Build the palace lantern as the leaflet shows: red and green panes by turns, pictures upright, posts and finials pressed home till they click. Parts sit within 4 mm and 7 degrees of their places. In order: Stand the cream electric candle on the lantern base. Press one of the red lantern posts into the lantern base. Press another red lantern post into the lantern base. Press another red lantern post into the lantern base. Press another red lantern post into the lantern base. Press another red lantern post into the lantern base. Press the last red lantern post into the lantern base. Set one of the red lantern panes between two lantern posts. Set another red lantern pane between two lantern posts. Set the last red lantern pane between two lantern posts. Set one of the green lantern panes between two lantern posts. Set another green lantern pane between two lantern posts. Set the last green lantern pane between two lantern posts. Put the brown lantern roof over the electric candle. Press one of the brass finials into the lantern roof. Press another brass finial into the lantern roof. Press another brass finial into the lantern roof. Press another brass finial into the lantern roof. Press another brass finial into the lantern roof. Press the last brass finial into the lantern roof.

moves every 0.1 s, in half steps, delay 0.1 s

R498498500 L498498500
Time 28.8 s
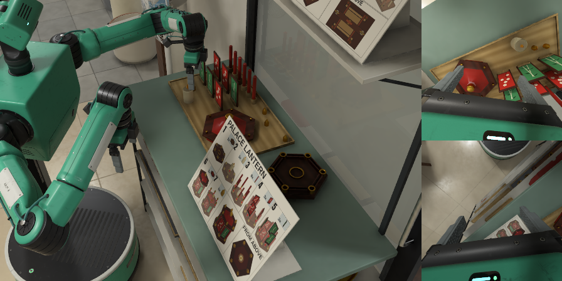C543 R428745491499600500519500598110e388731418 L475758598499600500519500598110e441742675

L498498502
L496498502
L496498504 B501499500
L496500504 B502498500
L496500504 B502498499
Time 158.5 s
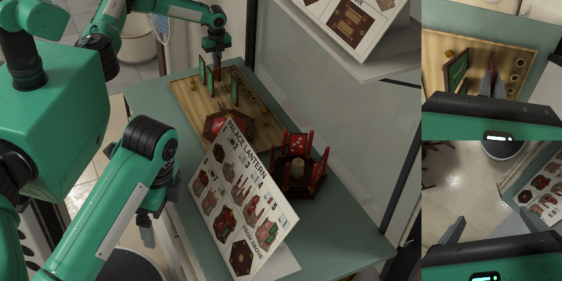C543 R466689392499600500531500595110e417673325 L494785658500600500592500538005e412694632

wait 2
L497474500
L498450496500500500500
L498434476
L496430452
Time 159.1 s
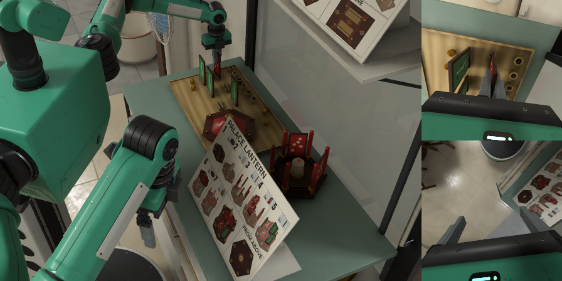C543 R466689393499600500531500595110e417673325 L494780658500600500592500538005e410693632

L499434428e476498499
L507444411500498500500e484500499
L515456402e500500500
L518462399
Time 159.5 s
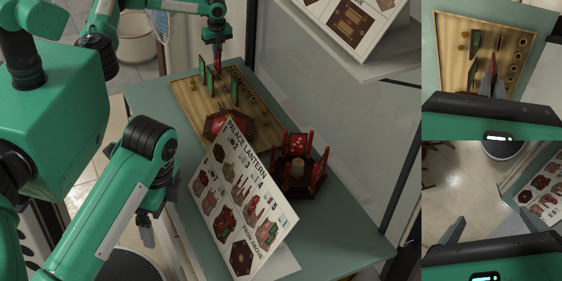C543 R465689392499600500531500595110e417673325 L495766643501600501592499539005e404692631

L521466399497498500500
L523470399
L526472399e544500500
L529472396e550502500
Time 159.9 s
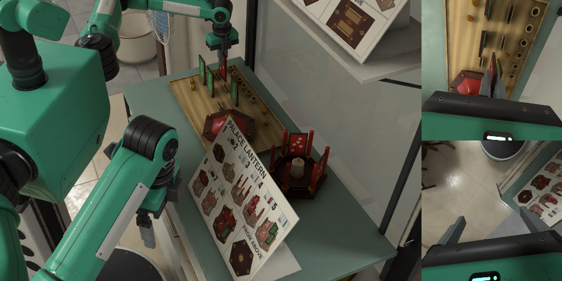C543 R466689392499600500531500595110e417673325 L500759621500600500592500540005e408691632

L532472398500498500500
L532474398
L533476400
L536476400
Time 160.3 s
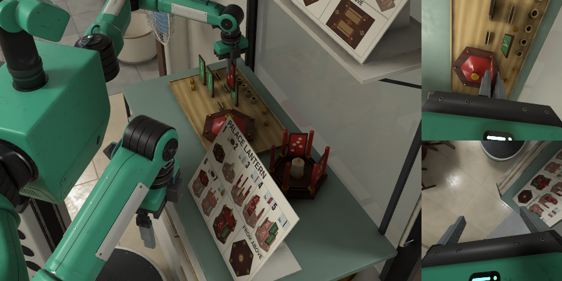C543 R466689392499600500531500595110e417673325 L508753599500600501591500541005e420690631

L538474401499498499500
L536474403
L536474403500498500500
L538474401
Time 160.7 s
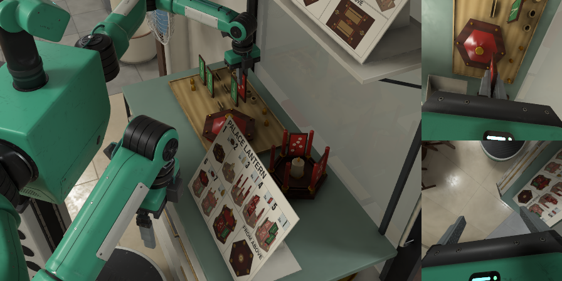C543 R466689393499600500531500595110e417673325 L516748578500600500591499542005e437689628

L539472400
Re501500501 L539472402497498500500e591482456
L538470404
L538468404
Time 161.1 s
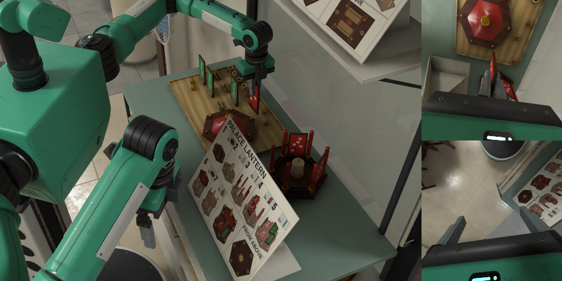C543 R466689392499600500531501595110e417673325 L525743556500600500590500543005e457686620

L535470404500498500500
L536470403
L536472403
L534478403e574478424
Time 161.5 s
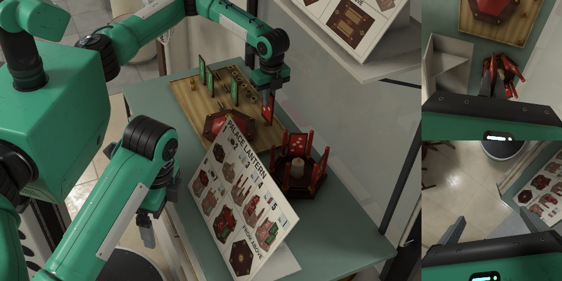C543 R466689392499600500531500595110e417673325 L534737535499600500590501544005e475682607

L530496410
L521518421500498497500
L512556446
L505584474
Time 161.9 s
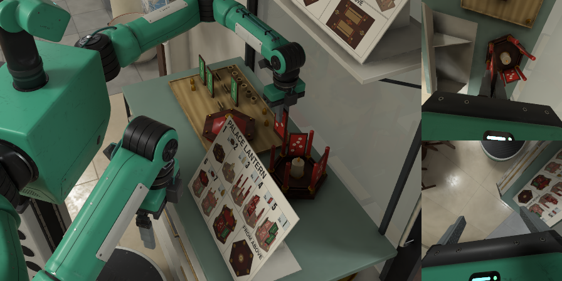C543 R466689392499600500531500595110e417673325 L542737515500600500590500545005e489680592

L500602492
L499604499e509536487
L497596500e507530490
L497586500e507528490
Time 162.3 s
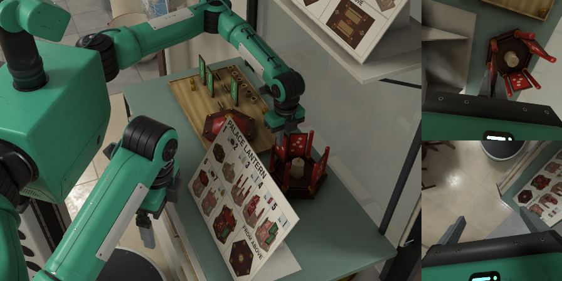C543 R466689392499600500531500595110e417673325 L543758512500600500589500545005e492687589

L497570500
L499550501500500500500
L497526500
hold
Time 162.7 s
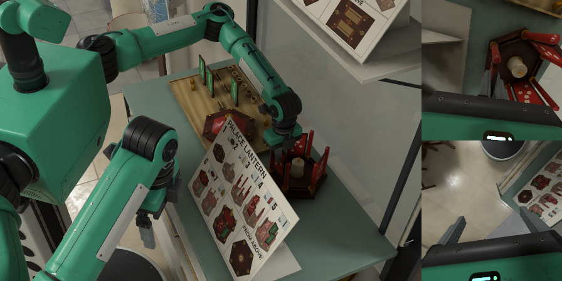C543 R466689392499600500531500595110e417673325 L543774512500600500589500545005e493693587

hold
hold
hold
L500502500
L499506499
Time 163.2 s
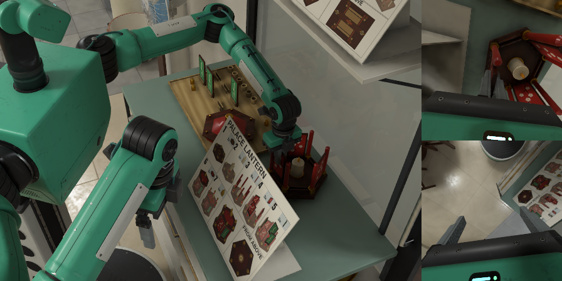C543 R466689392499600500531500595110e417673325 L542775512500600500589500545005e493693587

L499506499
L499506499
L497508500
L497508500
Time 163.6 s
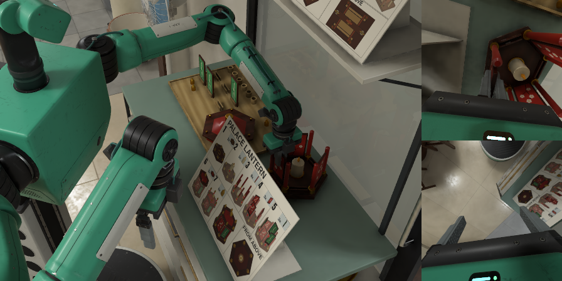C543 R466689392499600500531500595110e417673325 L543777511500600500589500545005e494694586

L499508501
L499510501
L497510500
L497508500
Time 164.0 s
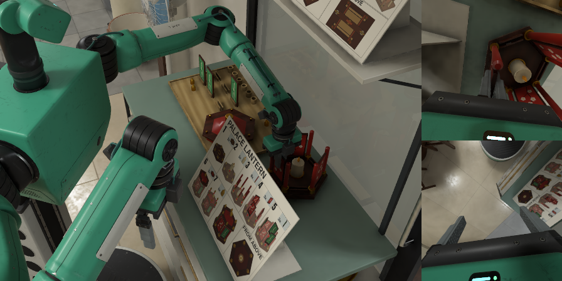C543 R466689392499600500531500595110e417673325 L543779511500600500589500545005e494695586

L497508500
L497508500
L499510499
L499512499
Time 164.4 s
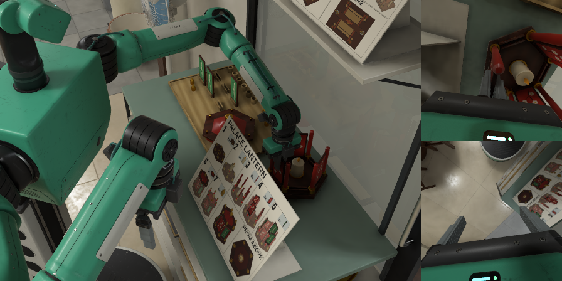C543 R466689392499600500531500595110e417673325 L543781511500600500589500545005e494696585

L499498501
hold
hold
hold
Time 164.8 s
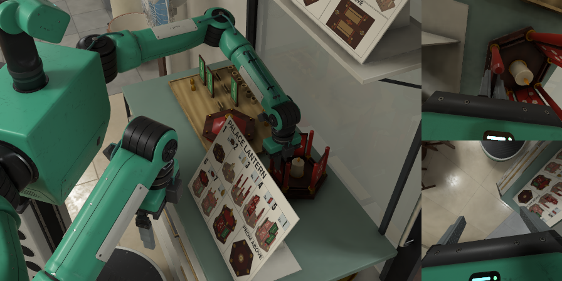C543 R466689392499600500531500595110e417674325 L543781512500600500589500545005e494696585

hold
hold
L497498500500500500510
L497498500500500500506
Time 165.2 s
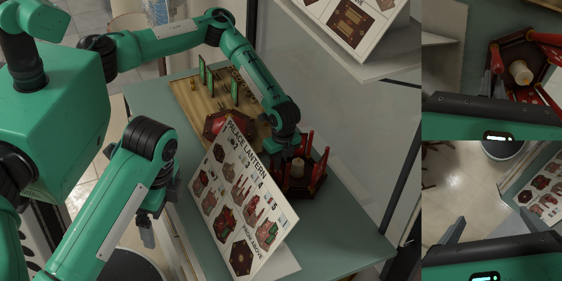C543 R465689392499600500531500595110e417673325 L543781512500600500589500545005e494696585

hold
hold
L499498499
hold
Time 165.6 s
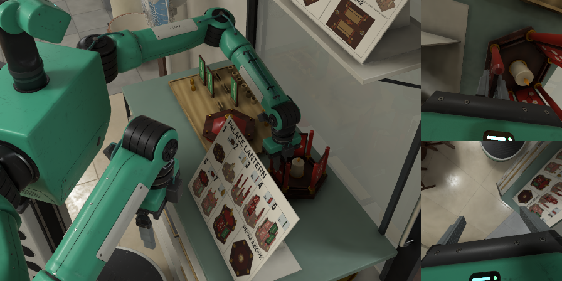C543 R466689392499600500531500595110e417673325 L543781512500600500589500545011e494696586

hold
hold
L497492500500500500505
L497472500
L497450500500500500507
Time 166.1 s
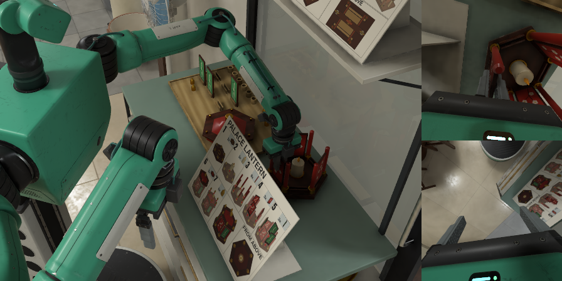C543 R466689392499600500531500595110e417673325 L543781511500600500589500545015e494696585

L496426502
L496412507
L490414529e484466526
L481432553e466472545
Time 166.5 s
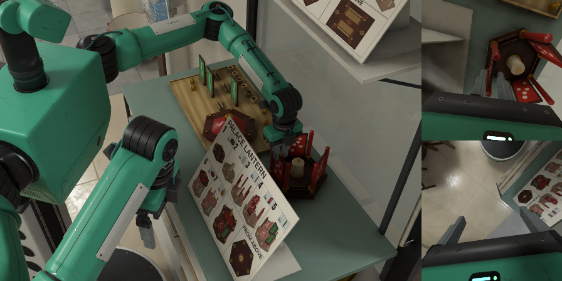C543 R466689392499600500531500595110e417673325 L543766512500600500589500545022e492691588

L473456579500502500500e452486560
L468476596e441494566
L467490603500502500500e434500567
L465498602500502500503e430502563
